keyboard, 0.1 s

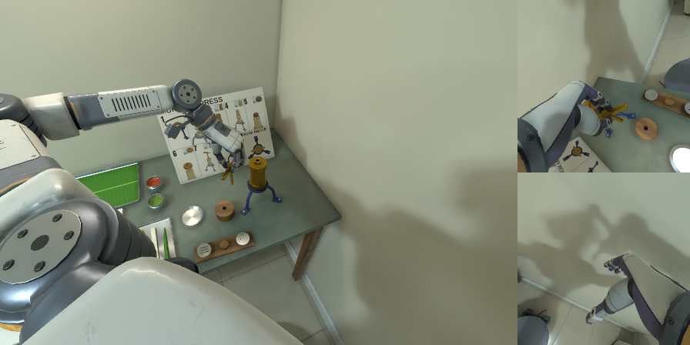R 306 169 -17, 0 100 0, 93 0 37, 96, tips 15 -12 123, 21 106 124, 4 106 125, -13 107 122, -28 104 102. L -84 459 449, 0 100 0, -96 0 27, 10, tips 15 -32 124, 24 -57 126, 6 -58 125, -10 -42 56, -22 -42 51. Base. Head 39 47. Camera 684, 0 74 68, 100 0 0

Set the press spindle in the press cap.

L> d4 r7 w3 q7 x10
